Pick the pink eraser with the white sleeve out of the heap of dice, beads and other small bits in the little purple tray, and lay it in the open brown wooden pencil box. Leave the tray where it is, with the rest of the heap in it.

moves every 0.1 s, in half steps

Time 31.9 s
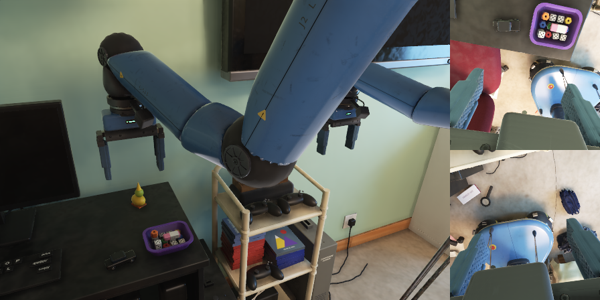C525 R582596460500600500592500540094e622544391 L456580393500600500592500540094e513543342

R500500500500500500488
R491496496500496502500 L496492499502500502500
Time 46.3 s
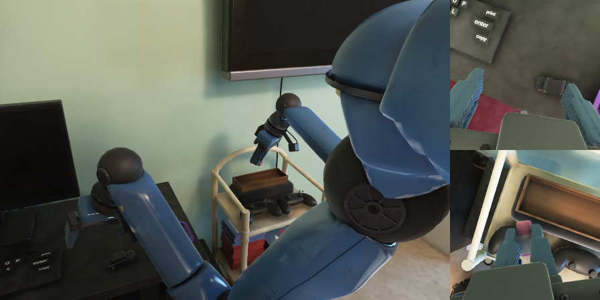C525 R530621493466591525561500580017e595595417 L432617386458587527579521558094e506621339

R558540576500532500500
R547550564502530500500
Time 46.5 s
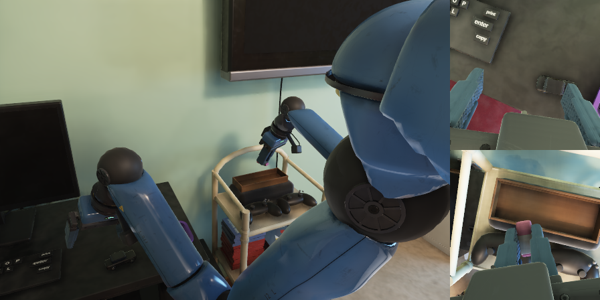C525 R536627501469591529570501572017e598594420 L432617386458587527579521558094e506621339

R531546543502524500500
R519534525502516500500
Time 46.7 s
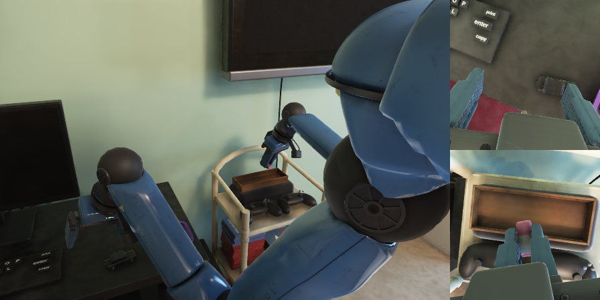C525 R539631505472591532575500566017e599594421 L432617386458587527579521558094e506621339

R508518509500508500500
hold
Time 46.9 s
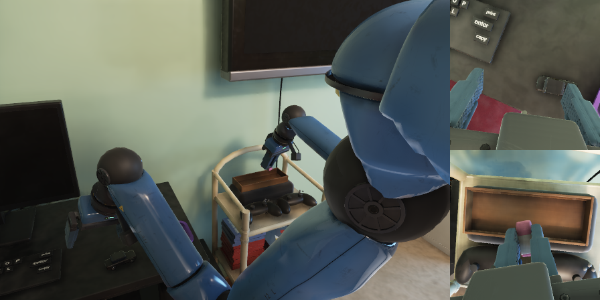C525 R540633506473591532577500564017e599594421 L432617386458587527579521558094e506621339

R500500500
hold
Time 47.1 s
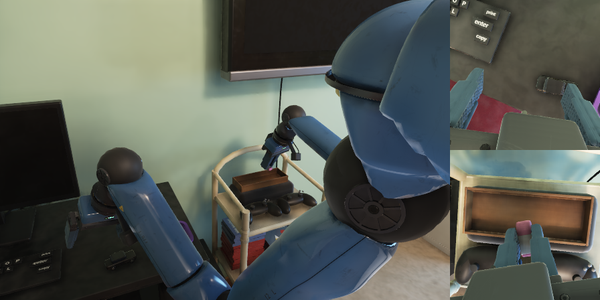C525 R540633506473591532577500564017e599594421 L432617386458587527579521558094e506621339

hold
hold
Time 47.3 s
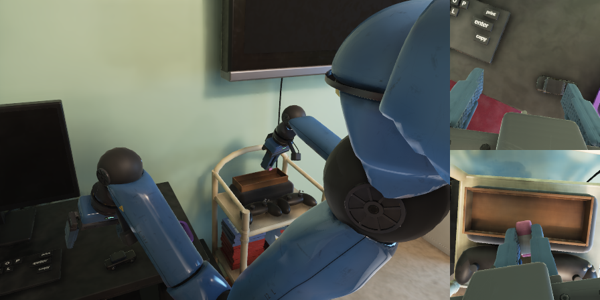C525 R540633506473591532577500564017e599594421 L432617386458587527579521558094e506621339

hold
hold
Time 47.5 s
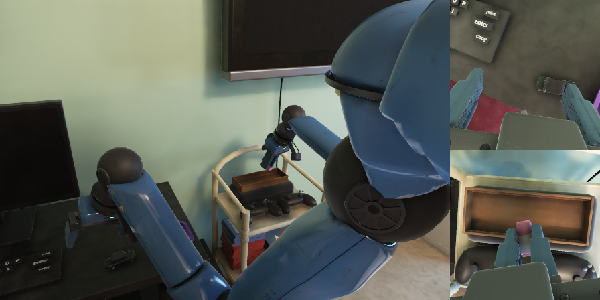C525 R540633506473591532577500564017e599594421 L432617386458587527579521558094e506621339

hold
hold
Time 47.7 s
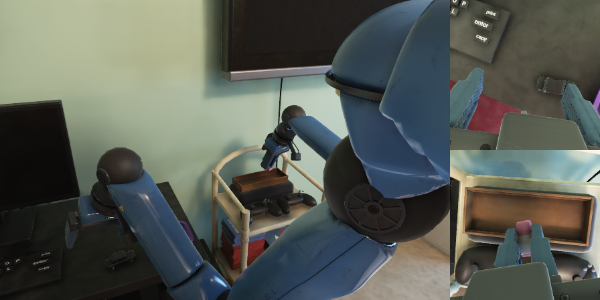C525 R540633506473591532577500564017e599594421 L432617386458587527579521558094e506621339

hold
hold
